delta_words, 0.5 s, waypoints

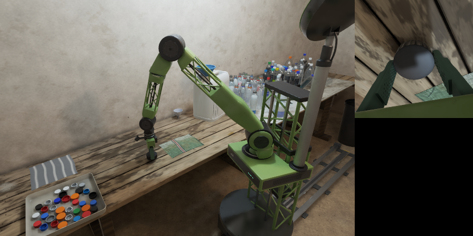R -199 832 1187, 0 100 0, -26 0 96, 68. Base. Camera 1569, -2 43 90, 100 4 0

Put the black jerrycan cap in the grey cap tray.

R left 131 up 73 away 19 cw 28 close 10 B500500500
